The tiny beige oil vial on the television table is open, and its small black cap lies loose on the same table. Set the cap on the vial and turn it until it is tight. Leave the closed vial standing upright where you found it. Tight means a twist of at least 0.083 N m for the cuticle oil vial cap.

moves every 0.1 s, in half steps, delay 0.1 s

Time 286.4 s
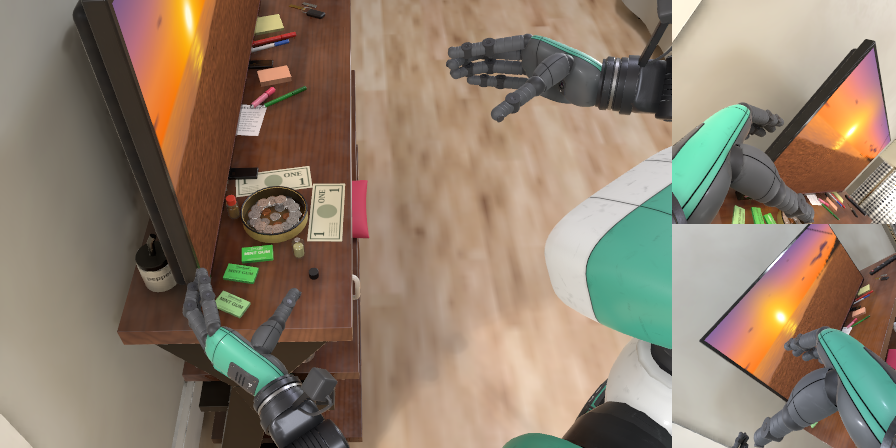C547 R533613408405514473472499596096t515488623i521606624m504606625r487607622l472604602e632663440 L460661371505504600596528494096t515512623i521394624m504394625r487393622l472396602e521728277

hold
R500506502e490512504 L500506500e502506504
R498520504e470538509 L498522502e504524510
R494540506498500498500e451560514 L496540504498500498500e501544516
R494552506e447572516 L494560506e503554512
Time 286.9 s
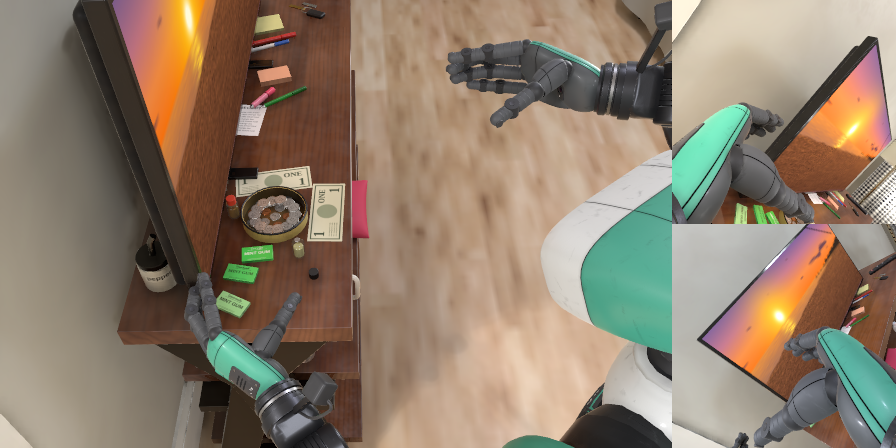C547 R533615408405514473472499596096t515488623i521606624m504606625r487607622l472604602e629667441 L460663371505504600596528494096t515512623i521394624m504394625r487393622l472396602e521730278

R496556504e449576516 L489588512494500496500e510556500
R498548500e441570515 L487592513494500494500e506554498
R500540498e415572512 L487586513494500494500e500552500
R500538498e396574507 L487586511494500494500e500552500
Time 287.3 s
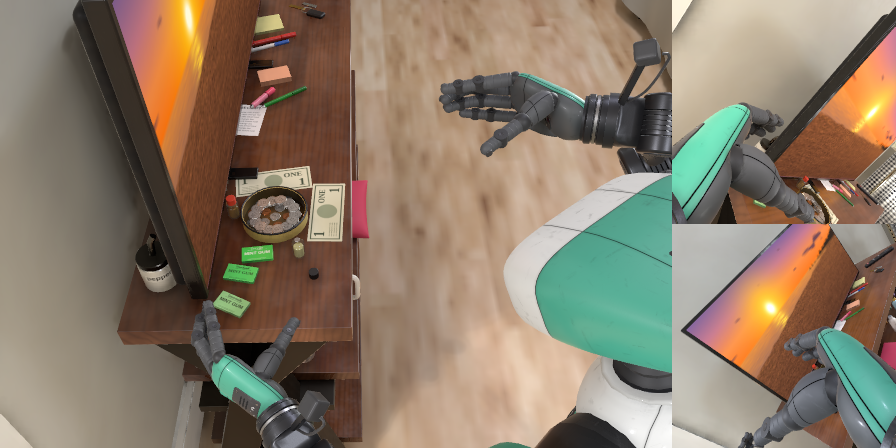C547 R532628409405514473472500596096t515488623i521606624m504606625r487607622l472604602e618683444 L458683374505508600597523493096t515512623i521394624m504394625r487393622l472396602e523742279

R498538500e388572501 L487590511492500494500e500552498
R500536498e390560497 L489586512492500494500e498552500
R504530494e388548491 L492578510494500494500e496552502
R506518492502500502500e388528489 L494560508496500496500e490552508
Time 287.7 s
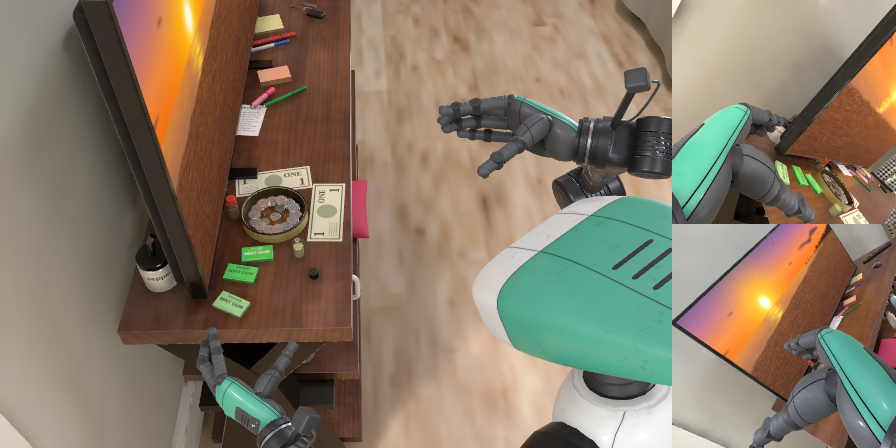C547 R532637409405514473472500596096t515488623i521606624m504606625r487607622l472604602e595699445 L455703376505514599598518492096t515512623i521394624m504394625r487393622l472396602e523753279

R506502492e428508489 L496528504498500498500
Re474496495
hold
L502504498
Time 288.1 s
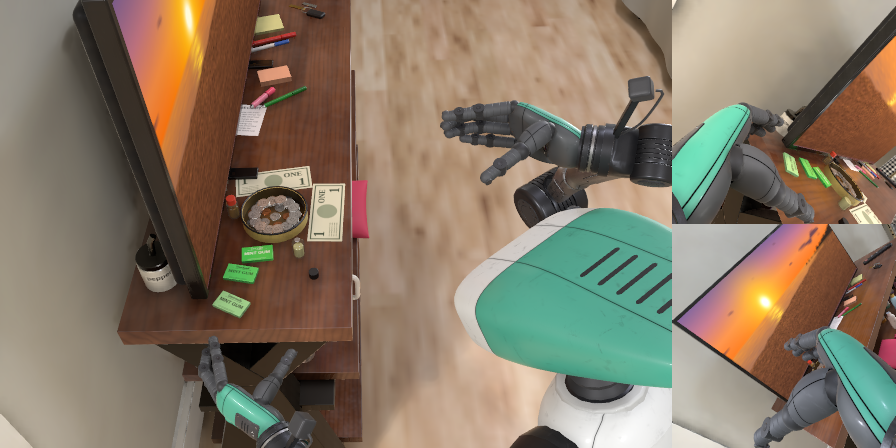C547 R533637408405514473472499596096t515488623i521606624m504606625r487607622l472604602e579701443 L454708377506514599598517492096t515512623i521394624m504394625r487393622l472396602e521760280

hold
hold
R500500500i499500500m500495500r500499500 L500502500
Ri497500500m500471496r500482501l500495503
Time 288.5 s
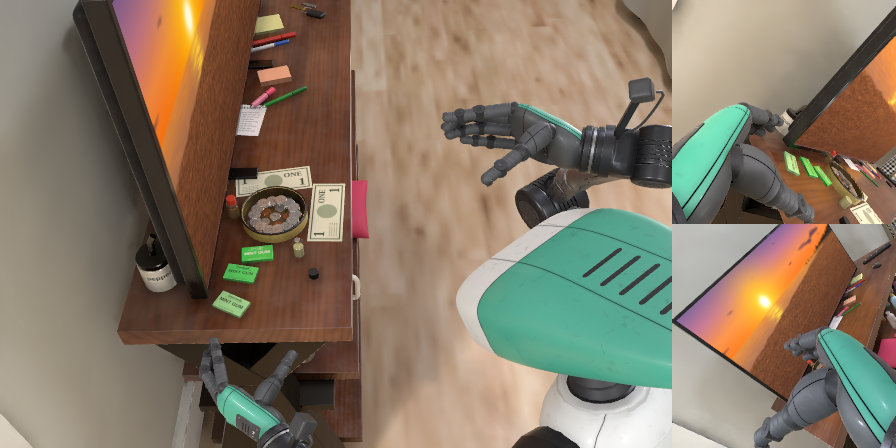C547 R533638408405514473472499596096t515488623i521606624m504606625r487607622l472604602e579702443 L454709377506515599598516492096t515512623i521394624m504394625r487393622l472396602e522760280

Ri495500500m501446477r501452490l503467506
Ri495500500m502446460r502437461l507440489
Rm502467455r502454449l507441461
Rm501488470r502480458l502468454
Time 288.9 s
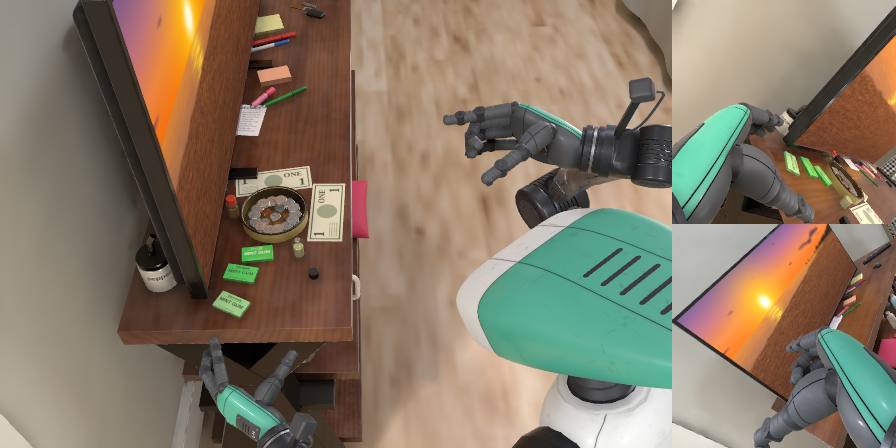C547 R533637408405514473472499596074t515488623i516605624m505549596r489548600l477557603e579702443 L454709377506515599598516492096t515512623i521394624m504394625r487393622l472396602e522760280

Rm500499488r501497482l501493468
Rm500499496l501501491
Rr500500495l501501496
hold
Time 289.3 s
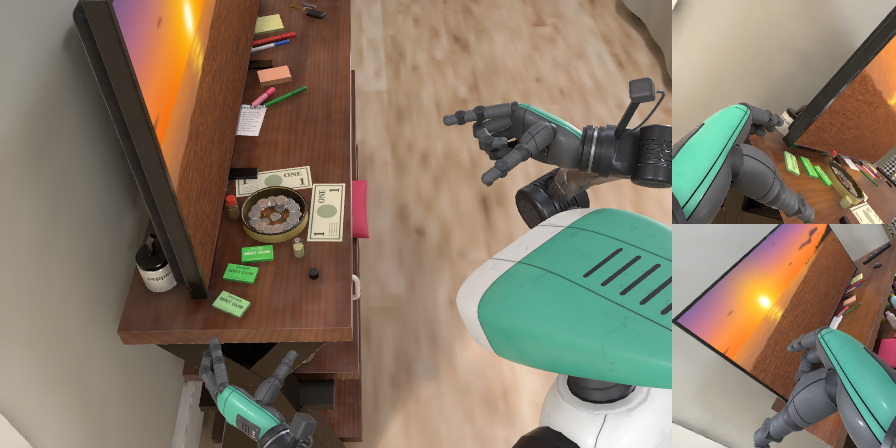C547 R533637408405514473472499596072t515488623i515605624m506544575r490540570l479539563e579702443 L454709377506515599598516492096t515512623i521394624m504394625r487393622l472396602e522760280

Rr500501497
Rl500500499
hold
Li501500500r500511501l500502501
Li502500500m501500500r500542494l502524507
Lm502500500r502564467l506554496
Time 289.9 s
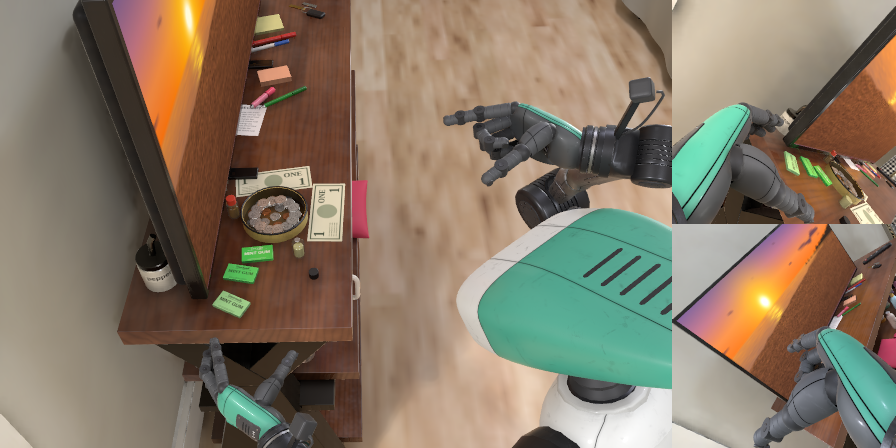C547 R533637408405514473472499596072t515488623i515605624m506543575r490540567l479539560e579702443 L454709377506515599598516492096t515512623i521394624m504394625r487395622l472396602e522760280

Li502500500r503553448l507562468
Lr502525452l504540454
Ll502513464
hold
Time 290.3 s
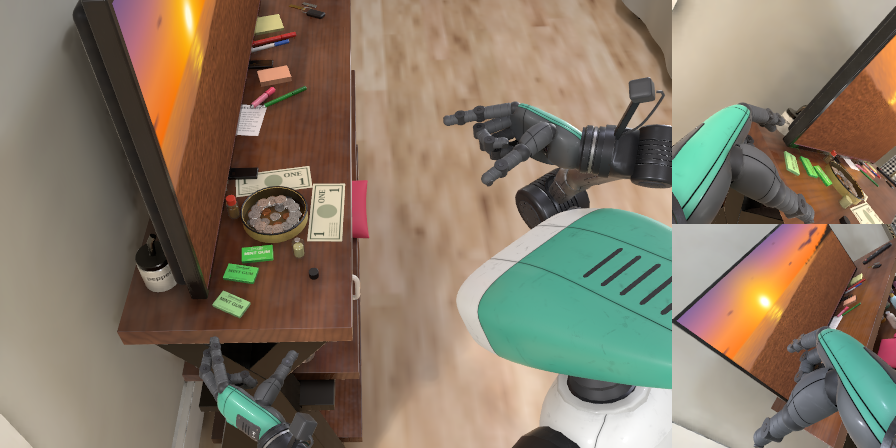C547 R533637408405514473472499596072t515488623i515605624m506543575r490540567l479539560e579702443 L454709377506515599598516492096t515512623i524395624m506394625r490460575l478462578e522760280

Lr500500498
Lr500500499l501500498
hold
Ll500500498
R498502500502498500500t500504501i500491502 L502498500t500496501i500507501m500504500l500500497
R490508504508494498500t500509502i500485502e526518507 L502494504498504500500t500491501i500512501m500509500
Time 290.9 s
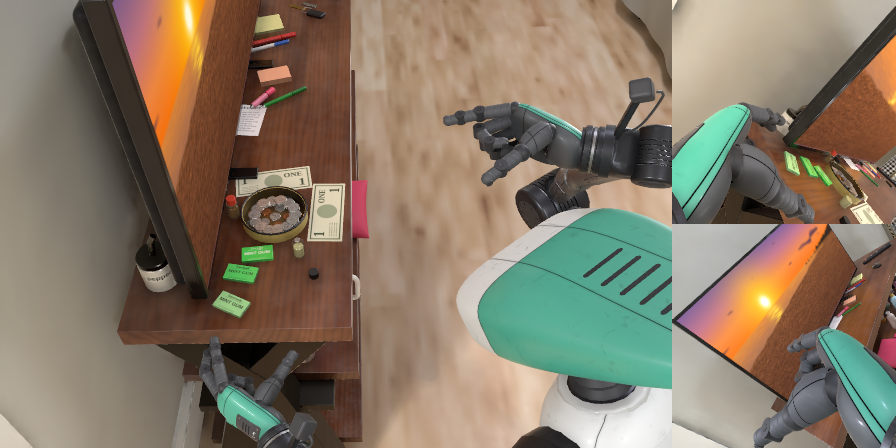C547 R533638408405514473472499596072t515488623i515605624m506543575r490540567l479539560e579702443 L454709377506515599598516492096t515512623i524395624m506394625r490460566l479461562e522760280

R482518507512488497500t500511501i500484501e549530514 L502490510494506500500t500489501i500514501m500512500
R473528513518480493500t500513500i500488500e565542513 L501486514492508502500t500487500i500512500m500512500
R467536517524476491500t500511500i500489500e556554503 L503486518490510502500t500488500i500511500m500512500
R465536516526474493500t500511500i500488500e536556492 L503484518490512502500t500487500i500511500m500512500
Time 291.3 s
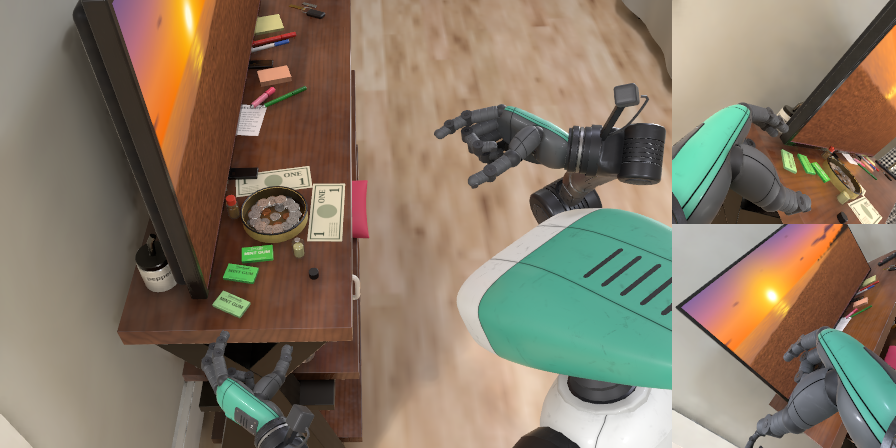C547 R529642409408520466463491593051t515499625i515588625m506543575r490540567l479539560e588708445 L455707379510518598598516487078t515501624i524410626m506406625r490460566l479461560e516759280

R463538514526474493500t500513500i500488500 L503486518490512502500t500486500i500511500m500512500
R461538514524474491500t500511500i500488500 L501486520490512502500t500487500i500510500m500512500
R463536514524474491500t500510500i500495500 L501486520490510502500i500505500m500505500
R463536514526476493500t500509500i500495500 L503486520490510504500t500498500i500503500m501505500
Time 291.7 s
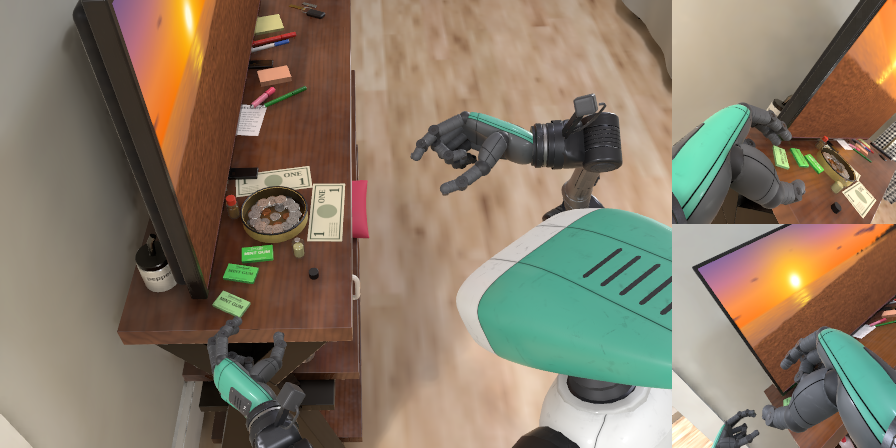C547 R522650411417532455447478582033t515512625i515576626m506543575r490540567l479539560e594718443 L456705383517525595596516479052t515487624i524422626m506419625r490460566l479461560e505757282

R463538514526476493500t500499500 L503486520490512504500t500502500m500501500
R463538514524474491500t500506499i501488498m500500498r500500498l500500498 L501488520492512502500t500494499i500505499m500505499r500500499l500500499
R463536512524474491500t500502500i500499500m500501500r500500499l500500499 L501490522492512502500t500498500i500501500m500502500r501500500l501500500
R463536512526476493500t500505500 L501490522490512502500t500491499i500504499m500504499r500500499l500500499
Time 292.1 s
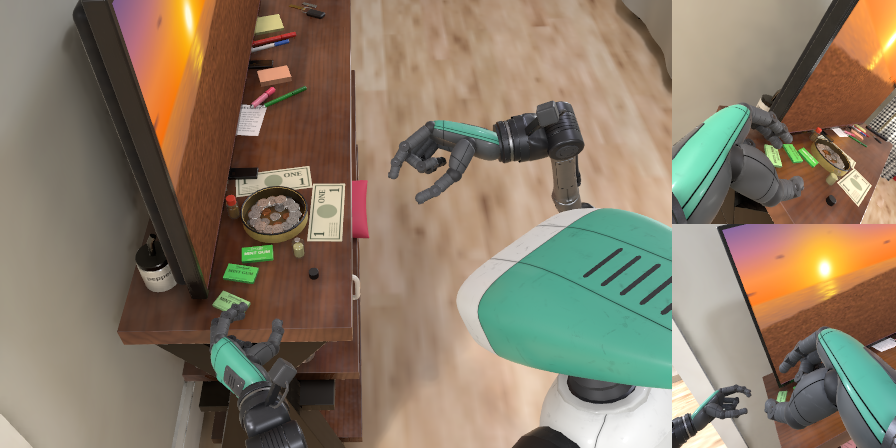C547 R514660415431548447429468563022t515519625i516568625m506543574r490540566l479539560e595723441 L456702388525533591593516468041t515482624i524427625m506425625r490460566l478461559e495753284

R463536512526476493500m500500501r500500501l500500501 L501490522490510502500t500502500i500498500m500500501r500500501l500500501
R463538512526476491500i499502500 L499490522490510502500
R463538512526476491500t500501500 L499492524490512502500t500504501
R463538512526474491500 L499494524490512502500m500499500
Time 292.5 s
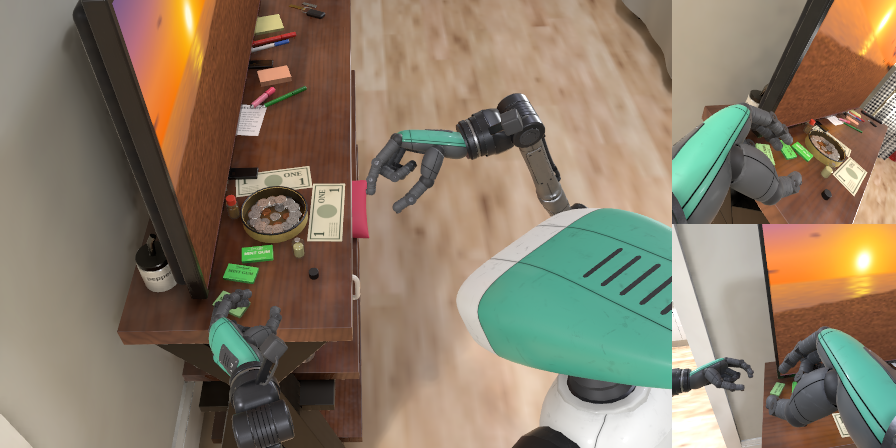C547 R506669417445563445417462541018t515523625i515569626m506544574r490540566l478539559e593722441 L457700393533540586590514459036t515479624i524427625m506427626r490460566l478461560e486748287

R463538510526474491500 L499494522490510504500
R463538510526476493500 L499494524490510504500r500500499
R463538510526476493500 L499496524490510502500
R463540510526476491500 L499498524492512502500
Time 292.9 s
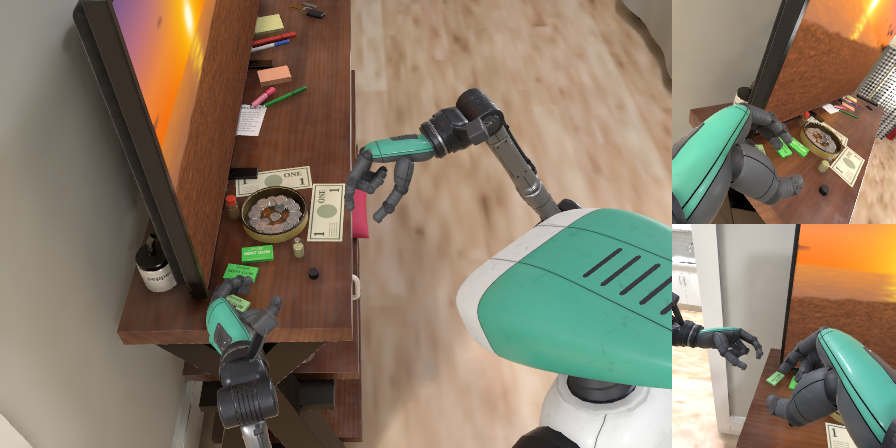C547 R498678420460577450409462516017t515524625i515569625m506543574r490540566l478539560e588719441 L457699398539547579586512450039t515480625i524427625m506426626r490460567l478461560e479742292

R464538508526476491500 L499500524492512502500
R466540508526474491500 L499500524490510502500
R466540508526474493500 L499500524490510502500
R466540508524476493500 L497500524490512502500
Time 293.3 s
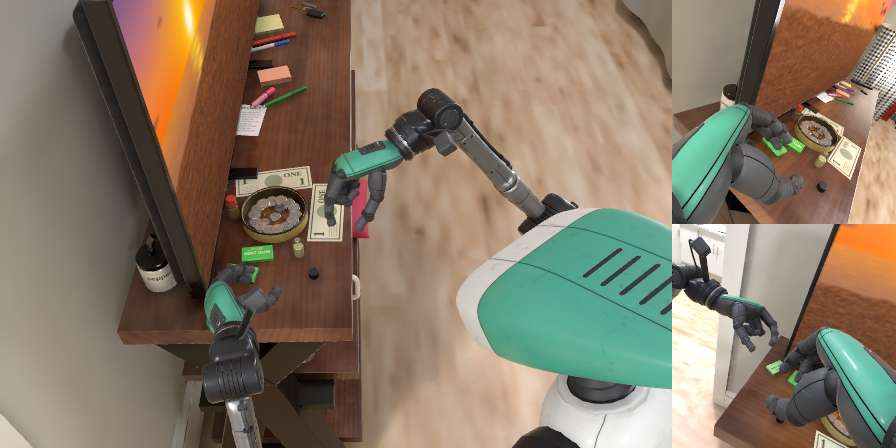C547 R492686422473587458406467494017t515524625i515569625m506543574r490540566l478539560e582715440 L457700403545552573582510443039t515480625i524427625m506426626r490460566l478461560e475738297

R466540506526476491500 L497502524490512504500
R466542506526476491500 L497502524492510504500
R468542507526476493500 L497504524492510502500
R468542507526476493500 L497504524490510502500
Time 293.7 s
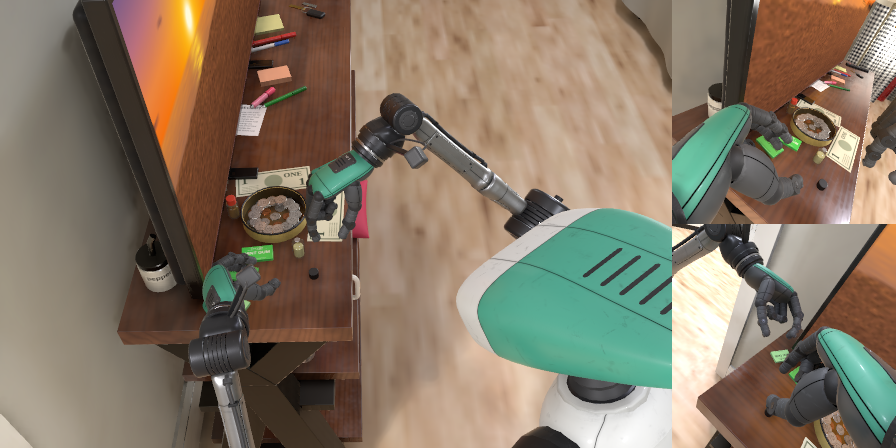C547 R484697425487596474408479467017t515524625i515569625m506543574r490540566l478539560e574709438 L456701408550558564576506435039t515480625i524427625m506426626r490460566l478461560e471733303

R468542507526476491500 L497504524490510502500
R470544507526476491500 L497506522490510502500
R474542505524476493500 L497506520492510502500
R482530503518484495500 L497504514494508502500
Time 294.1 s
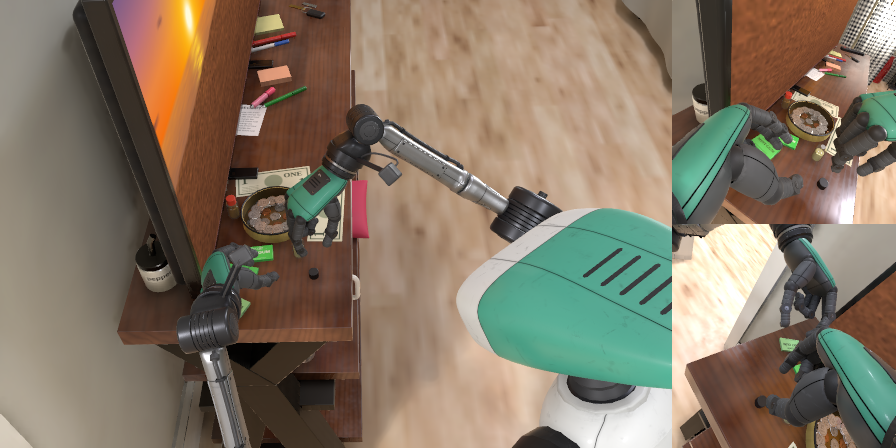C547 R478706427496599489414491450017t515524625i515569625m506543574r490540566l478539560e567704435 L456702413554563556571502429039t515480625i524427625m506426626r490460566l478461560e469729309

R490516502512490499500 L500502508
R496506500
L500498500500500502500
L500498500
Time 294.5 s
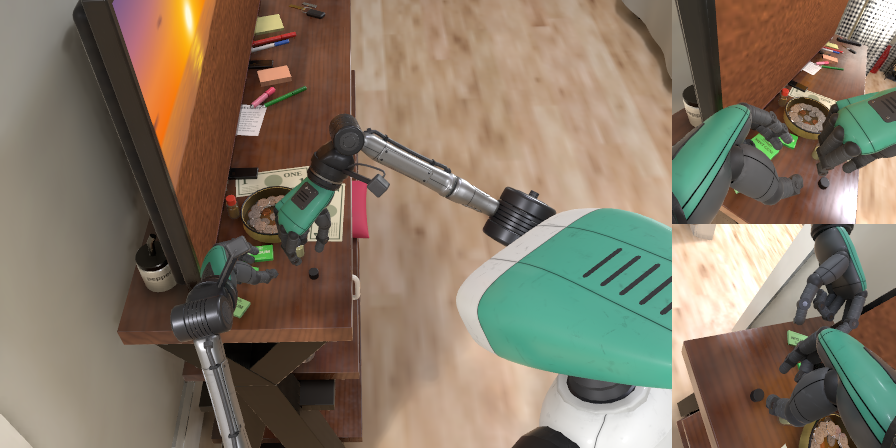C547 R474712428500600500421500439017t515524625i515569625m506543574r490540566l478539560e564702433 L455703415556565551567500426039t515480625i524427625m506426626r490460566l478461560e468728312

hold
R502504502
R506518504
R510532506
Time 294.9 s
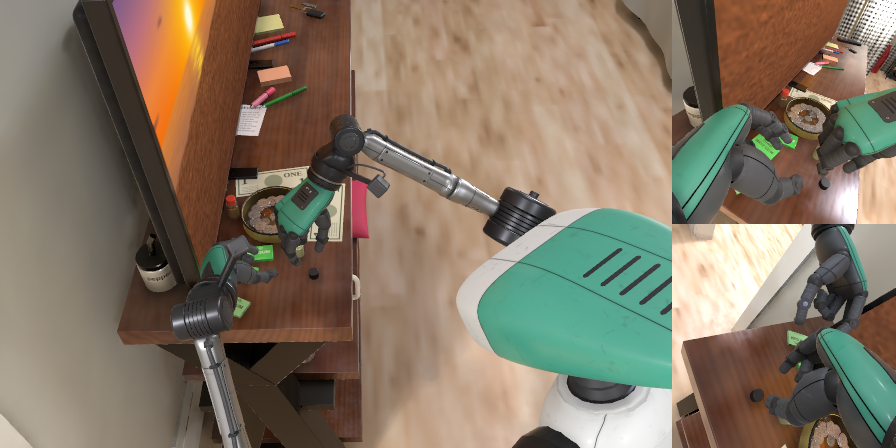C547 R474712428500600501420500439017t515524625i515569625m506543574r490540566l478539560e564702433 L455703415556566551567500426039t515480625i524427625m506426626r490460566l478461560e468727312

R508540506498502500500
R504540504
R500536500
R500528498
